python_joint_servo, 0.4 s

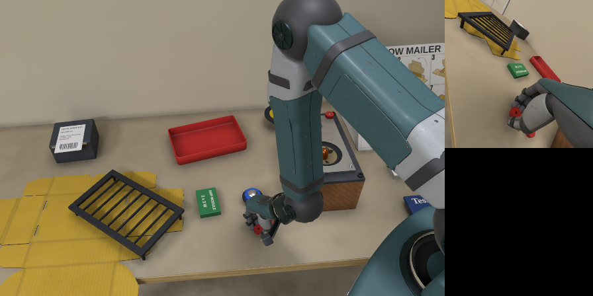R joints 14 63 131 -51 0, 434 -77 18, 0 0 -100, 97 -24 0, 16, tips 15 30 124, 24 61 125, 6 61 125. Torso joints 795. Base. Camera 110 386 839, 49 -53 -69, -75 -66 -3
arm.servo_j([0.243, 1.099, 2.291, -0.893, -0.004])
arm.gripper.move(0.016)
arm.move_thumb(0.015, 0.030, 0.124)
arm.move_index(0.024, 0.061, 0.125)
arm.move_middle(0.006, 0.061, 0.125)
torso.move(0.795)
base.move(0.000, 0.000, 0.000)

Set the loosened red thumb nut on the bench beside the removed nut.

arm.servo_j([0.242, 1.114, 2.282, -0.901, -0.003])
arm.gripper.move(0.001)
arm.move_thumb(0.015, 0.038, 0.123)
arm.move_index(0.023, 0.057, 0.124)
arm.move_middle(0.006, 0.057, 0.124)
